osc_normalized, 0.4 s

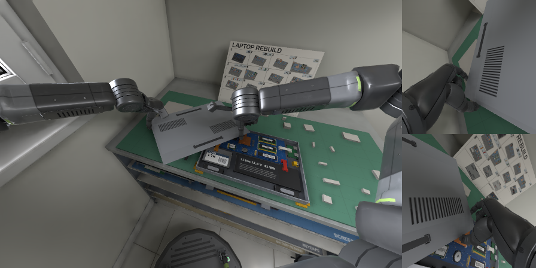R 475 -270 55, -9 -18 -98, 85 -52 2, 40, tips 14 10 125, 14 84 125, 6 45 63, -10 42 56, -22 42 51. L 594 80 57, 14 18 -97, -85 53 -2, 43, tips 14 -6 124, 15 -84 125, 6 -45 63, -10 -43 56, -22 -41 51. Base. Head -11 41. Camera 136 -17 456, 65 -15 -75, -20 -98 2

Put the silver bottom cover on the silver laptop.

[0.006, 0.007, -0.005, -0.001, 0.005, -0.004, 0.49, 0.000, 0.000, 0.000, 0.000, 0.000, 0.000, 0.000, 0.000, 0.000, 0.000, 0.000, 0.000, 0.000, 0.000, 0.000, 0.009, 0.008, -0.006, 0.000, 0.000, 0.000, 0.42, 0.010, -0.003, 0.000, -0.007, -0.003, 0.000, 0.000, 0.000, 0.000, 0.000, 0.000, 0.000, 0.000, 0.000, 0.000, -0.074, -0.008, -0.075, 0.000, 0.000]
